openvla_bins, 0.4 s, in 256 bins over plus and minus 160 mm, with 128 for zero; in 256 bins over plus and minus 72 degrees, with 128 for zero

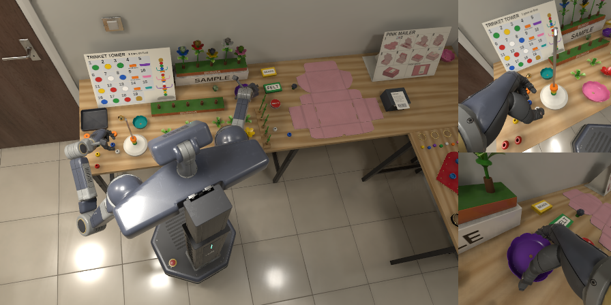R 91 -346 1982, -32 10 94, 76 -56 32, 96, tips 15 -19 118, 21 106 124, 4 106 124, -12 103 122, -28 103 103. L -546 -45 1629, 34 34 88, 10 91 -39, 25, tips 15 -19 124, 15 -74 125, 6 -44 74, -10 -40 66, -21 -39 59. Base. Camera 1685, 8 -40 -91

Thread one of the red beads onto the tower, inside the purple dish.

128 126 123 128 128 127 249 128 133 130 128 128 128 128 127 128 128 124 128 129 124 130 97 118 155 130 119 107 65 128 128 128 128 128 128 128 128 128 128 128 128 128 128 128 128 128 128
